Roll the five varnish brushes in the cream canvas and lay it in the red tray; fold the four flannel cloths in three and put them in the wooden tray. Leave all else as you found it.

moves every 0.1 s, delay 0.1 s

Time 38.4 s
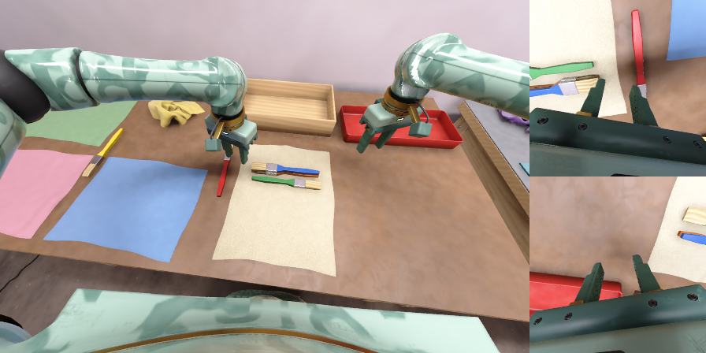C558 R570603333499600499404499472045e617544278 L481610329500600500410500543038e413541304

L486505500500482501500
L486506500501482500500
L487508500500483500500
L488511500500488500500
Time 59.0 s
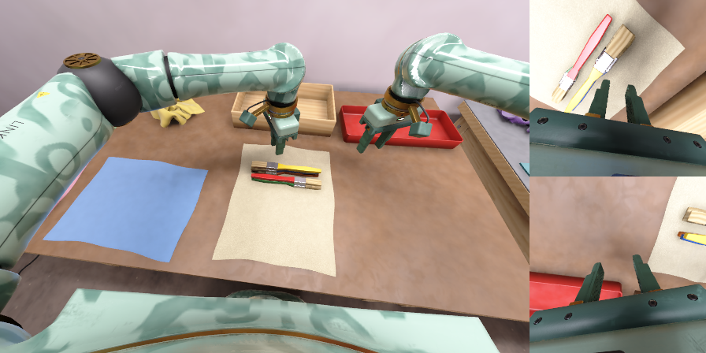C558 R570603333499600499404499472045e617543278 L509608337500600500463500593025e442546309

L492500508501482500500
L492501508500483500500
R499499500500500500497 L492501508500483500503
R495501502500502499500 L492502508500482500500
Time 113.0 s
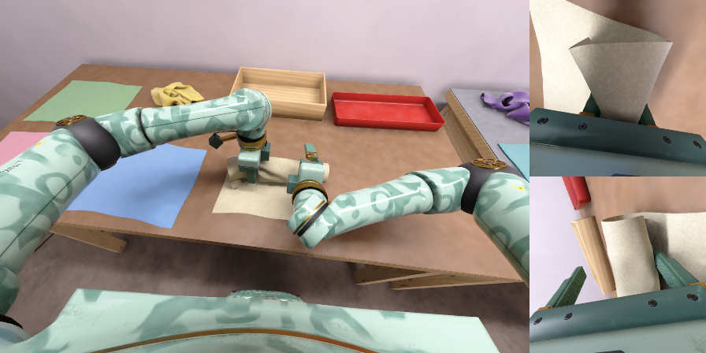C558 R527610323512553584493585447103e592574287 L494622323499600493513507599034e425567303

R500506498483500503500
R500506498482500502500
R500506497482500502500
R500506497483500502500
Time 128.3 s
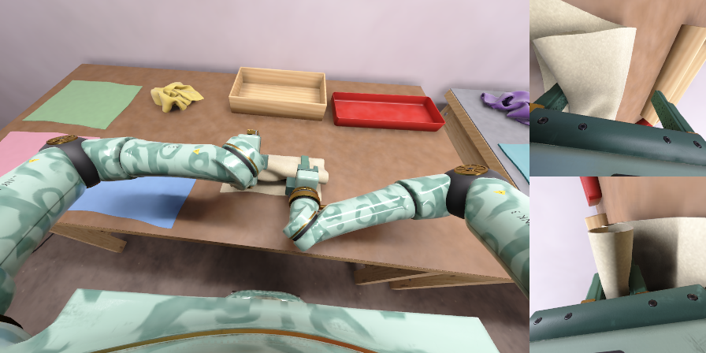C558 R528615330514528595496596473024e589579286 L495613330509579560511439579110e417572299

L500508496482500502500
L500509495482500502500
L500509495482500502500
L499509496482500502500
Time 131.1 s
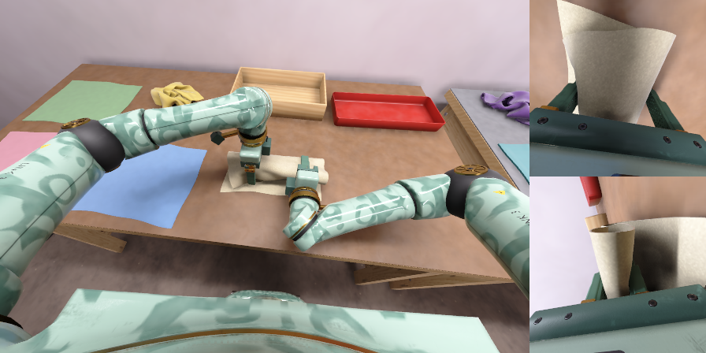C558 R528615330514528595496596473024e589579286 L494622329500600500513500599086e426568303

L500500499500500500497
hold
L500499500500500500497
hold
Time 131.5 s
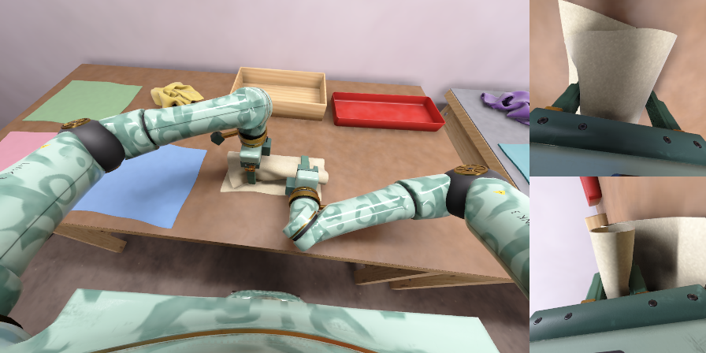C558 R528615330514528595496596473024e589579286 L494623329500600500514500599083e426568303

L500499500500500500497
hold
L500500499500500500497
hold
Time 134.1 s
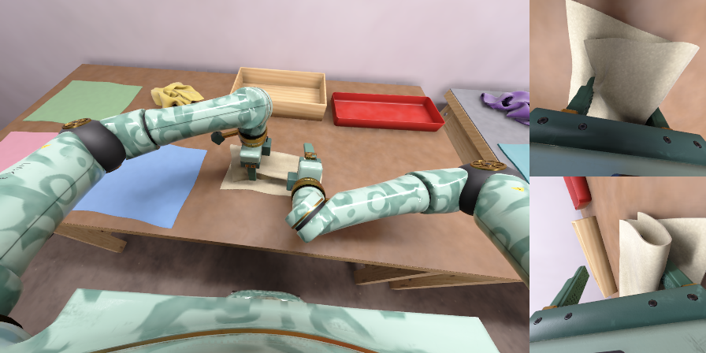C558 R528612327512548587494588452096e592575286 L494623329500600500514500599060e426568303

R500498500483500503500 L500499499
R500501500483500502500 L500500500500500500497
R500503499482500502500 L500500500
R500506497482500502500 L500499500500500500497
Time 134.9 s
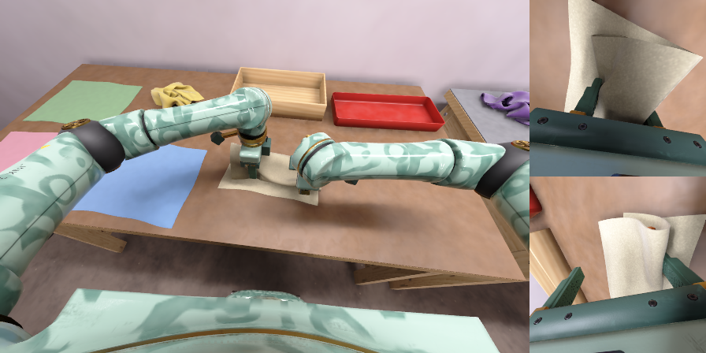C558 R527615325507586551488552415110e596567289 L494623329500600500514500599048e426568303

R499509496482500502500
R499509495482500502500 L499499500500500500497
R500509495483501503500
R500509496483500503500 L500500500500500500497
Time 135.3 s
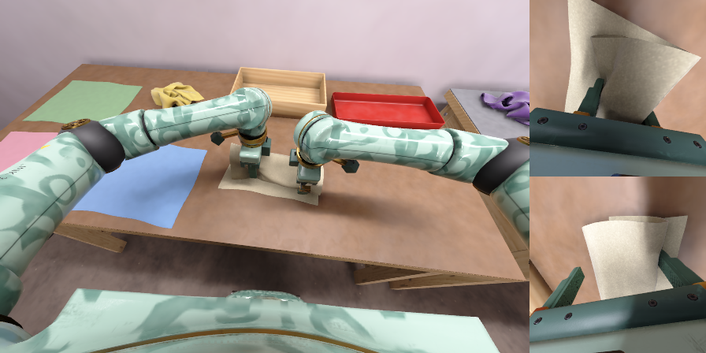C558 R527619323504597525487525404110e595565289 L494623329500600500514500599042e426568303

R500510496482500502500 L500500499
R500509497483500502497 L500500499500500500497
R500505499490500502500
R500502501496500501497 L500499500500500500497
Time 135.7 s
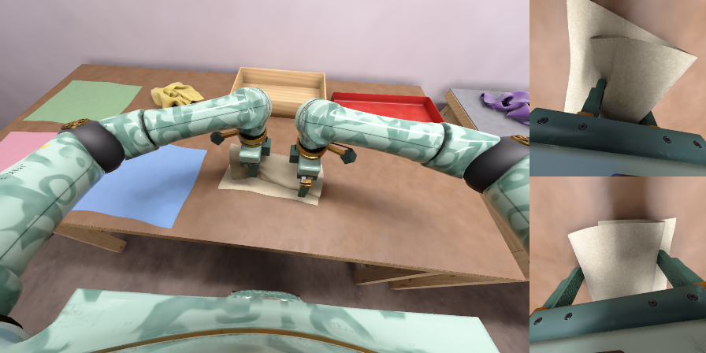C558 R527623322501600503486503401107e593566290 L494623329500600500514500599037e426568303

L500499499
R500499502501500500497 L500500499500500500497
R501499502501500500500 L500500499
R501499502500500500497 L500500499500500500497
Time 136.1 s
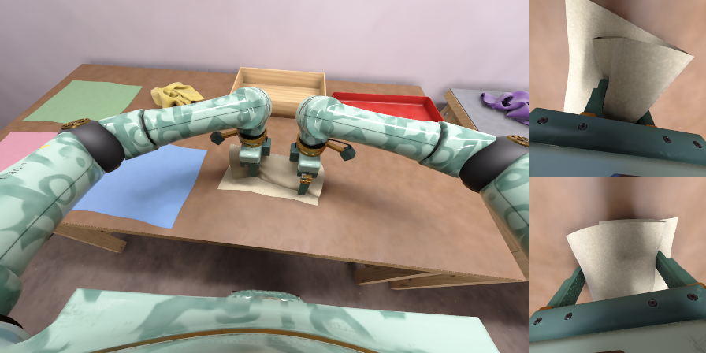C558 R527623323500600500486500401101e592566291 L494623329500600500514500599032e426568303

R501500502
R500499502500500500497 L500500500500500500497
R500500502
R500499502501500500497
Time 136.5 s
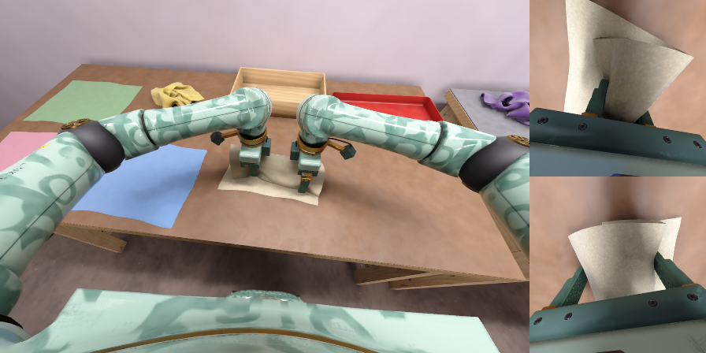C558 R527623324500600500486500401095e592566291 L495623329500600500514500599030e426568303

hold
R500499500500500500497
hold
R500500500500500500497
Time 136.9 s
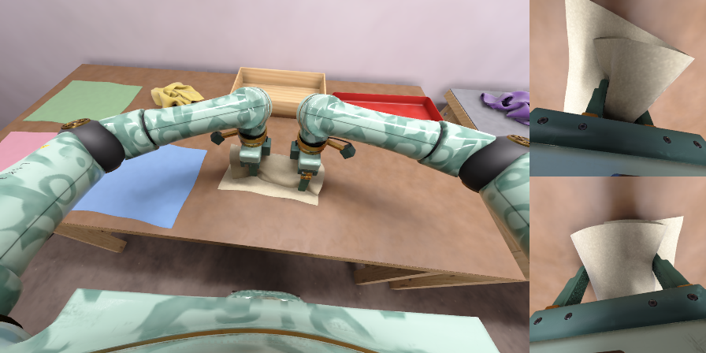C558 R527623324500600500487500401089e592566291 L495623329500600500514500599030e426568303

hold
R500500500500500500497
hold
R500499499500500500497
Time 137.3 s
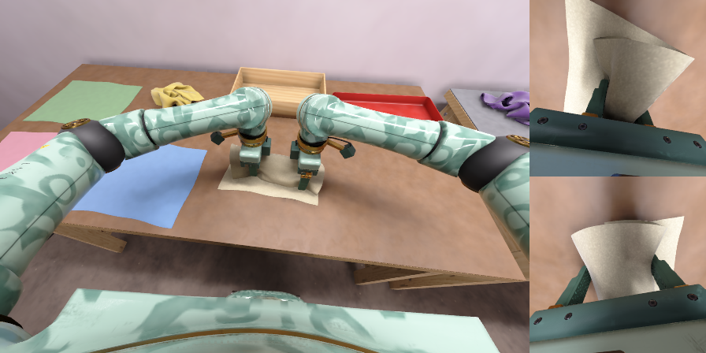C558 R527623324500600500486500401083e592566291 L495623329500600500514500599030e426568303

R500499499
R500500500500500500497
R500500500
R500499499500500500497
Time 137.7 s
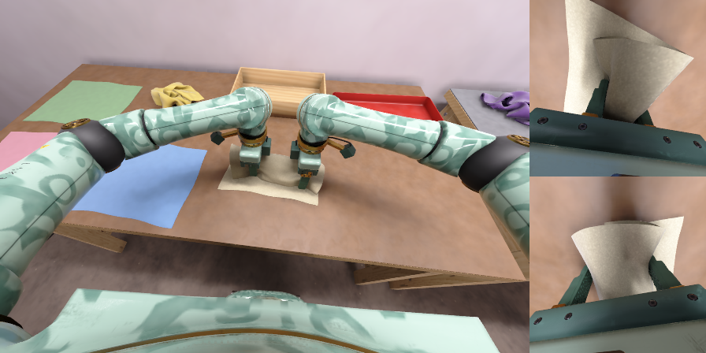C558 R527623324500600500486500401077e592566291 L495623329500600500514500599030e426568303

R500499499500500500495
R500500500500500500495
R500500500500500500495 L500500500500500500497
R500499500500500500495
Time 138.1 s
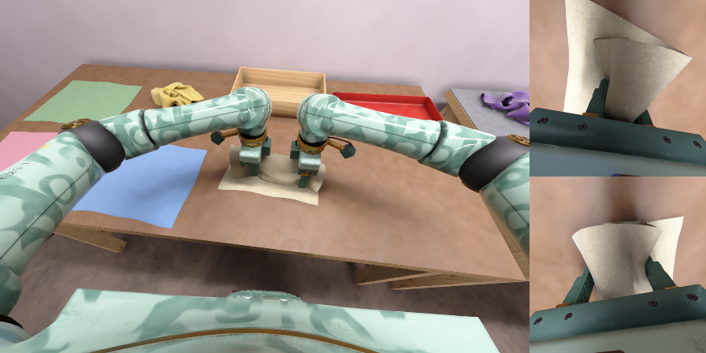C558 R527623324500600500486500401068e592566291 L494623329500600500514500599029e426568303

R500499499500500500495
R500500500500500500495
hold
R500499499500500500495
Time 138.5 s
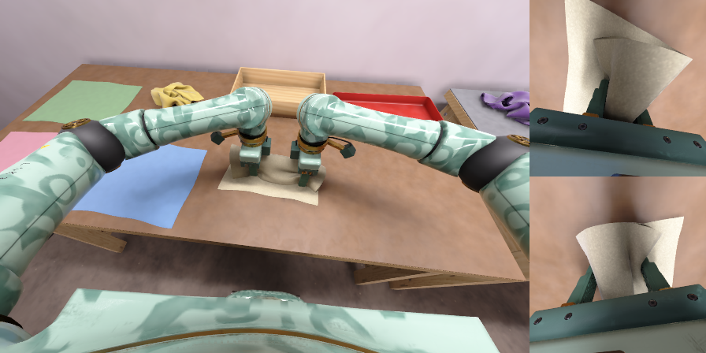C558 R527623324500600500487500401060e592566291 L495623329500600500514500599029e426568303

R500499499
R500500499500500500495
hold
R500499499500500500495
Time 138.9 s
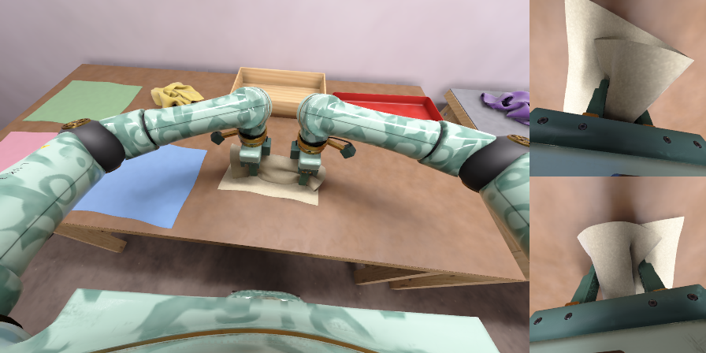C558 R527623324500600500486500401052e592566291 L495623329500600500514500599029e426568303

hold
R500499500500500500495
hold
R499500499500500500495 L500500499500500500508
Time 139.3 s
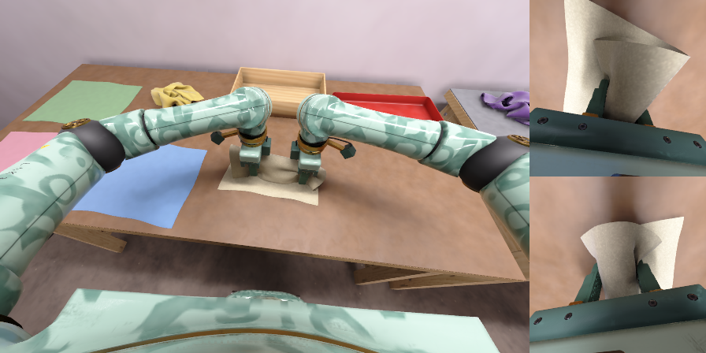C558 R527623324500600501486501401046e592566291 L495623329500600500514500599030e426568303

hold
R500500499499500500495
L500499500501500500500
hold
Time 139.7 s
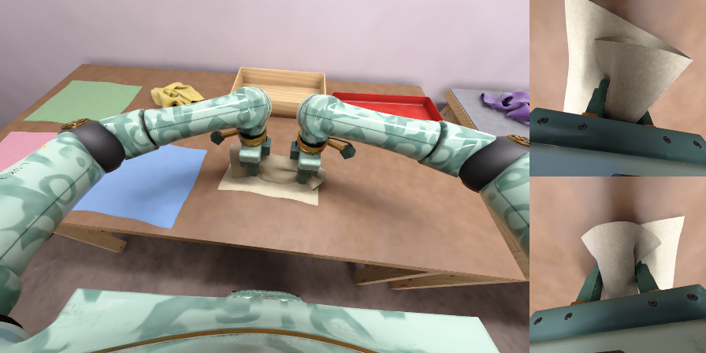C558 R528623324500600500486500401041e592566291 L494623329500600499514501599030e426568303

R499500499500500500495 L500500500
hold
hold
hold
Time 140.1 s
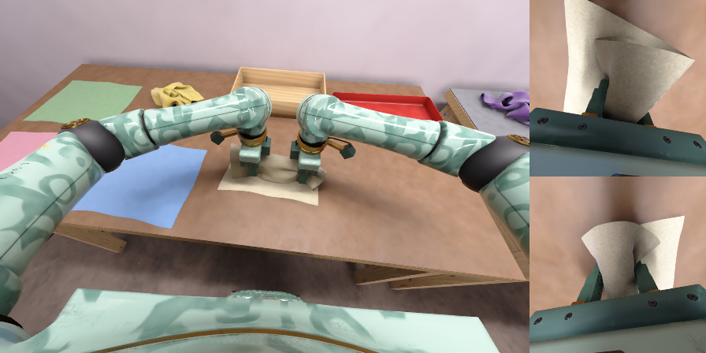C558 R527623324500600501486501401041e592566291 L494623329500600499514501599030e426568303

hold
hold
hold
hold
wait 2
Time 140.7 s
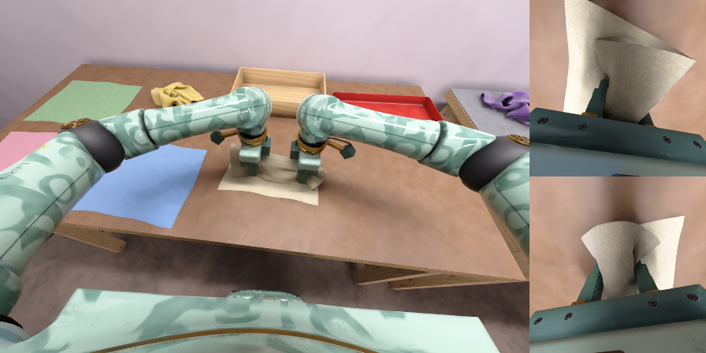C558 R527623324500600501486501401041e592566291 L494623329500600499514501599030e426568303

hold
hold
R500499504499500500522 L501500504501500500522
R501498508 L501499508
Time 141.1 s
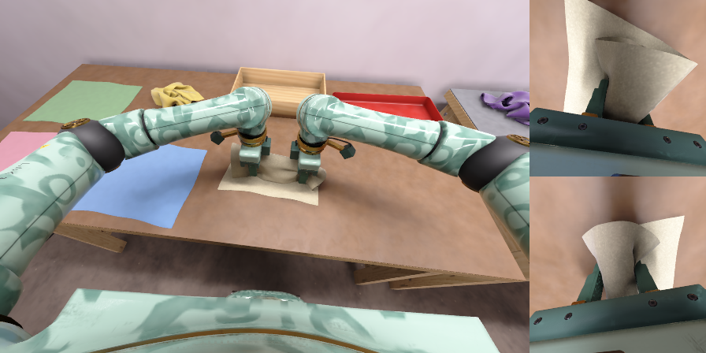C558 R527623324500600501486501401040e592566291 L494623329500600499514501599032e426568303

R501489507500500500500 L501489507
R500478501 L500478501501500500500
R499469494503500500500 L500470496503500500500
R499467490504500500495 L499468492504500499497
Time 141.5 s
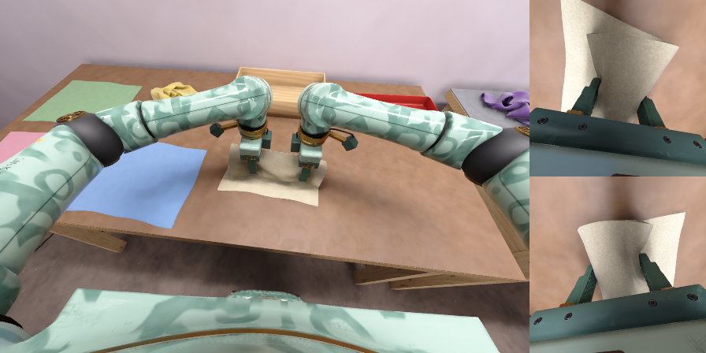C558 R527615326500600502486502401063e592561292 L495615330500600502514498599052e426564304

R498470485505500499500 L499469487505500499500
R497474480506500499495 L498472482506500499500
R497481476505500499500 L498481478505500500497
R498489475503500500495 L498489477503500500500
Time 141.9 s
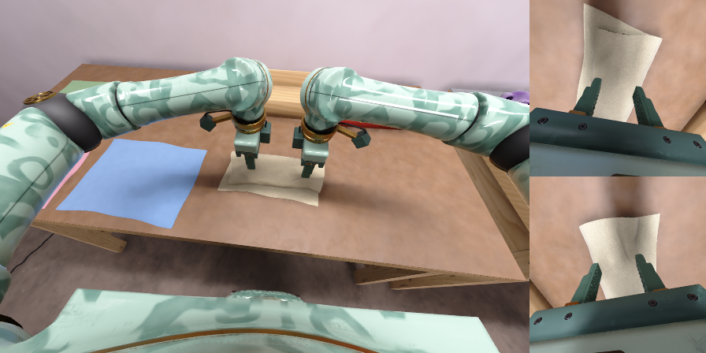C558 R527605318501600510486510401053e596553293 L494604324501600509514490599046e421556305

R499497479501500500500 L499496480502500500497
R499502483501500500495 L499501483
R498507484502500499500 L499508485502500500497
R498513484504500499495 L499514487504500499500
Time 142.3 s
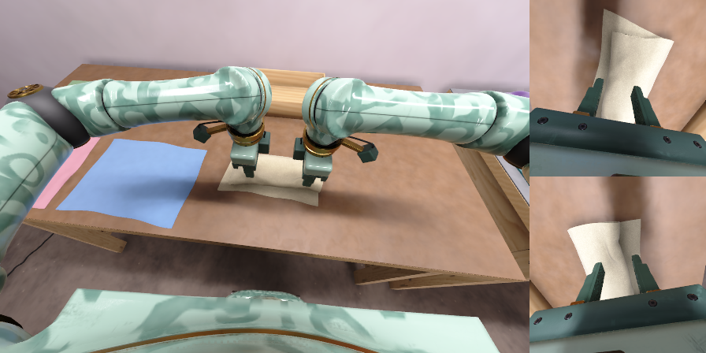C558 R526605310502599513486513402043e597552292 L493605316502599512514487598040e419556305

R498520487505500499500e499518497 L499521490505500499497
R498524492505500499495 L499525494505500499500e497523493
R498525496504499500500 L499525498504500500497e498524493
R499524500503499500495 L499523501503500500500
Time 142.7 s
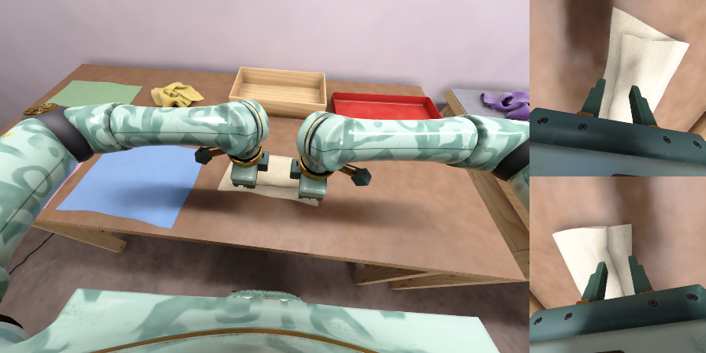C558 R525615307503598519486519403033e596560291 L493615314503598519514481597034e418564302

R500521501 L499520502502500500497
R501516502501500500495 L499516502
R500508501 L499509501500500500497
R500502501500500500495
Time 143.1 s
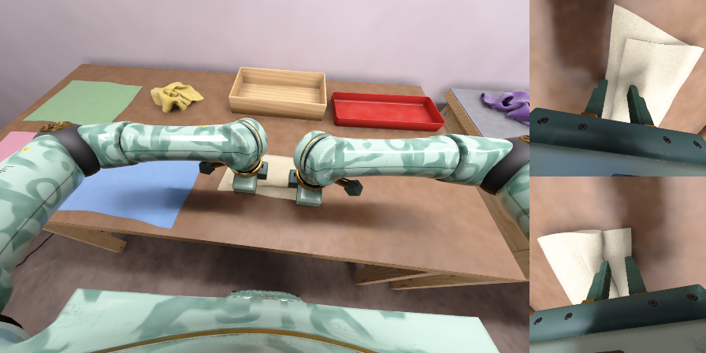C558 R525621307503598521487521403023e596565289 L493621314503598521513479597028e418568301

R500500500 L500499500500500500497
R500500499500500500495
L501499500500500500497
R500499500500500500496
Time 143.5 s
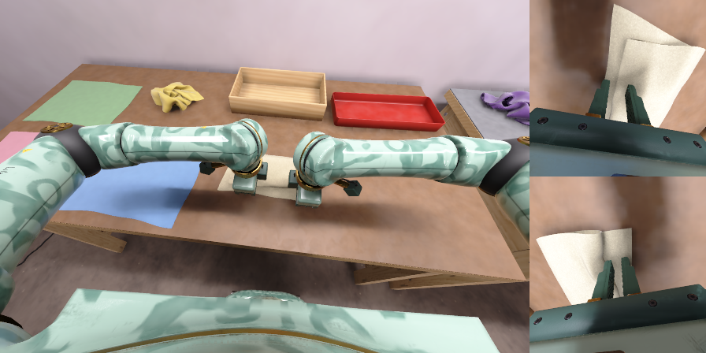C558 R525622307503598521487521403013e596565289 L493621315503598520514479597022e418569301

R500499500 L500500499500500500497
hold
L499500499500500500497
hold
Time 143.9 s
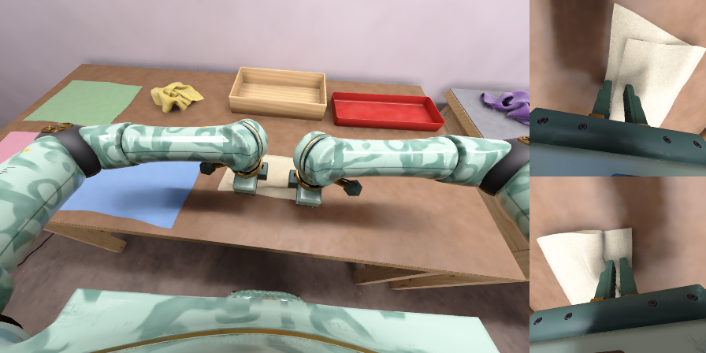C558 R525621308503598520487521403008e596565289 L493621314503598520514479597016e418569301

L500499500500500500497
R500500499500500500503
R500500499500500500503 L500499500500500500497
R500500500500500500497 L500500499
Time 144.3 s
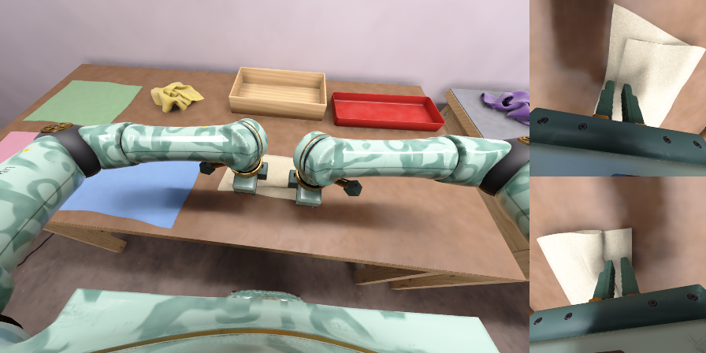C558 R525622307503598520487521403011e596565289 L493621315503598520514480597010e418569301

R500499500 L500500499500500500497
hold
R500499499501500500494 L500499500500500500495
R500501499 L502499496
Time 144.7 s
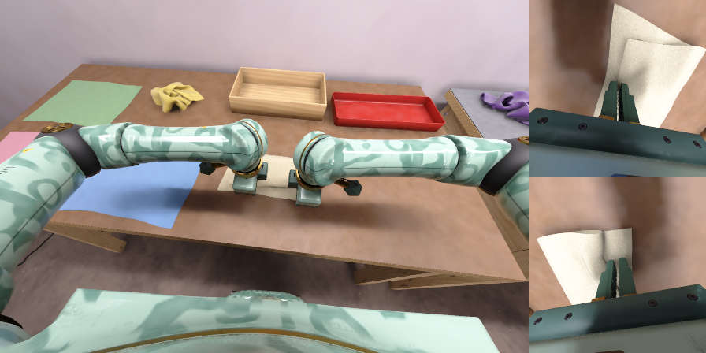C558 R525621308503598521487521403000e596565289 L493621314503598520514480597000e418569301

R500502499 L506499491
R500502499 L508500488
R500502499 L509503488
R500503500 L507504494
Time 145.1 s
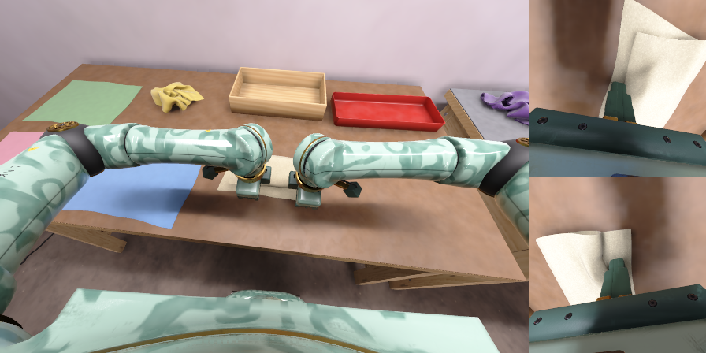C558 R525622307503598521487521403000e596566289 L495622310503598520514480597000e421569301

R500503500 L504503503
R500503499 L501502507
R500503499 L500504504
L500504501
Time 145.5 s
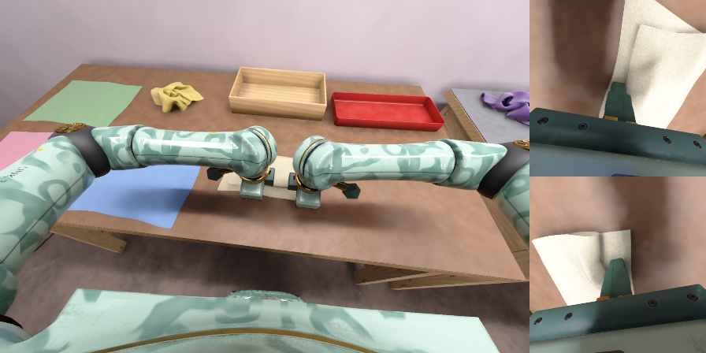C558 R525624307503598521487521403000e596567288 L496623312503598520514480597000e422570301

hold
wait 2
R501502499 L500501499
R501502500499500500510 L500502500500500500510
R501502501497500500509 L500502501498500500509
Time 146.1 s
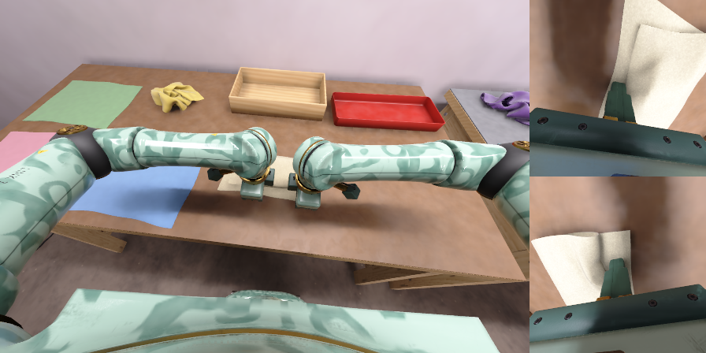C558 R525624307502598521487521403000e596567288 L497624312503598520514479597000e422571301

R501504503495500500506 L501502503496500500516
R501503504495500500500 L501503504495500501500
R501504504495500501509 L501503506495500501516
R501503506496500501500 L500503505496500501500
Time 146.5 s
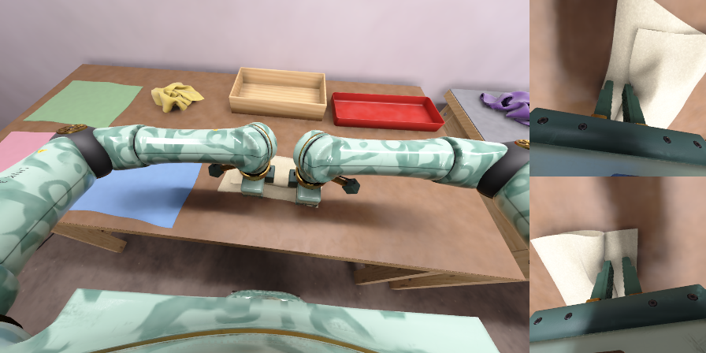C558 R526624309502599516487516402016e596566289 L497624313502599516514484598016e423570302

R501504505496501500508 L500504505497500500508
R501503506497501500500 L500503506497500500500
R501504506498500500508 L500504506497500501508
R502503506499500500500 L500503507498499501500
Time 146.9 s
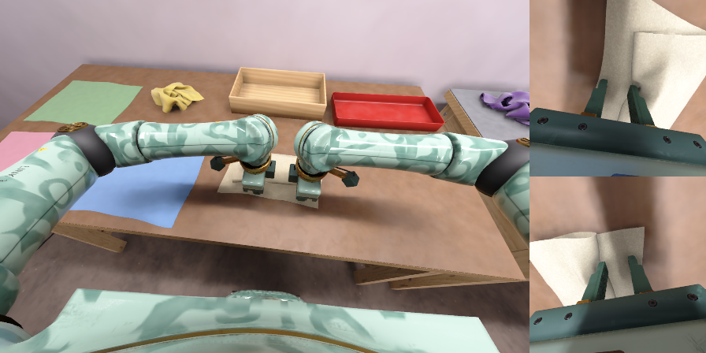C558 R526624311501600510486510401040e596566289 L497623316502600510514490599040e424569302

R502503506499500500508 L500503506499499500508
R502503507 L500503506500500500500
R501503506500500500508 L500503506500500500508
R501503505 L500503507
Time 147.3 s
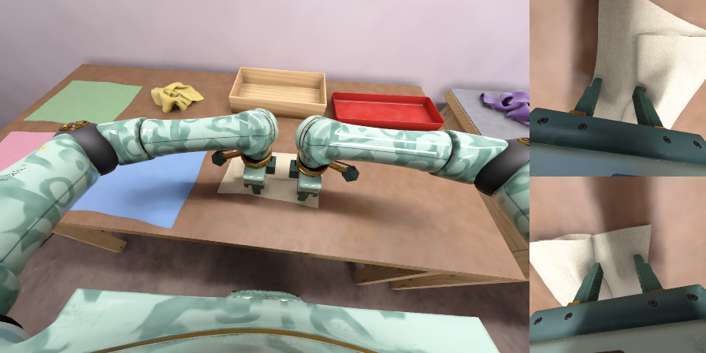C558 R526624313501600507486507401048e596566289 L497624317501600507514493599048e424569303

R501503505501500499497 L500503506
R501503504501500499500
hold
hold
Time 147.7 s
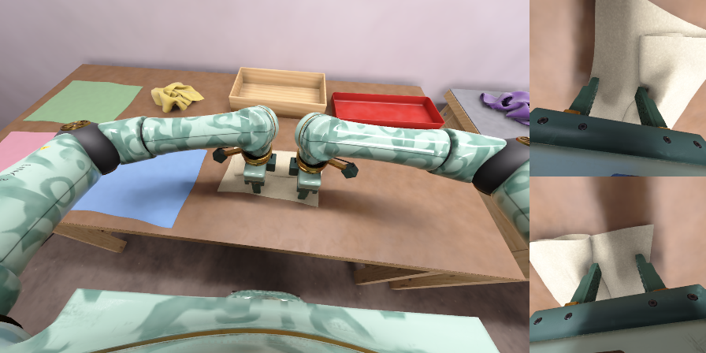C558 R526624314501600507486507401054e595565290 L498624319501600506514493599056e425569303

hold
hold
R501503503501500500509 L500503504501500501509
R501503505501500500516 L500503506501500501516
R502503505 L501503506
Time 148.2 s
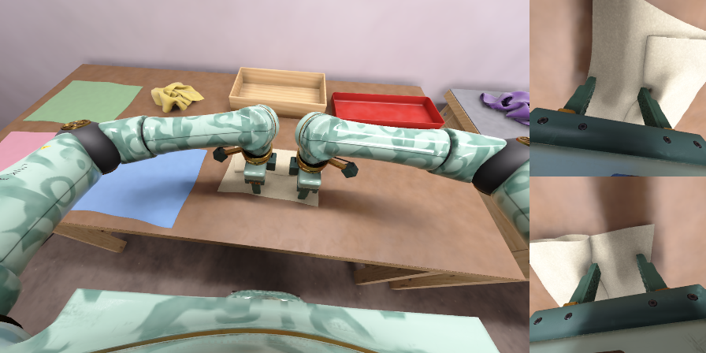C558 R526623315501600507486507401068e595565290 L498623320501600507514493599072e425569303

R501503504500500499506 L500503505501500500506
R502503505 L500503505
R502503505501500500507 L500503505500500500507
R502503505 L500503506
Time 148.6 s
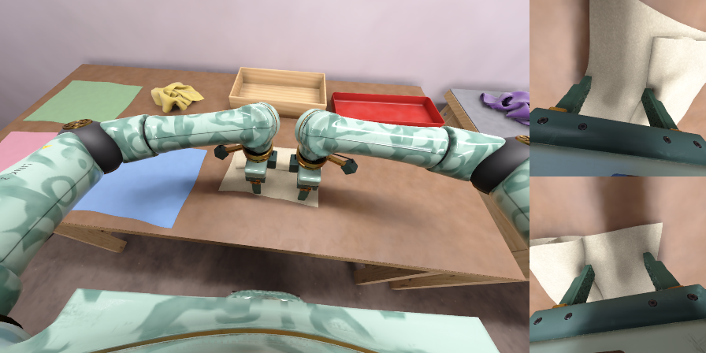C558 R527623317501600506486506401082e595565290 L498623321501600506514494599084e426569303

R502503504
R501503503 L499503503
hold
R501503502
